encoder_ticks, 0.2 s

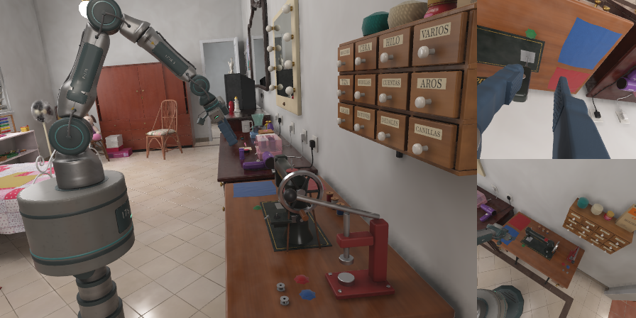R joints -17 19 118 9 16 10, 577 175 1048, 44 17 -88, -2 98 18, 47. Torso joints 213. Camera 563 -1090 1278, 2 97 -25, 100 -5 -8
1858,2260,3385,2145,2229,2162,47,213

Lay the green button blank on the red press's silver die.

1861,2327,3437,2155,2042,2140,36,213
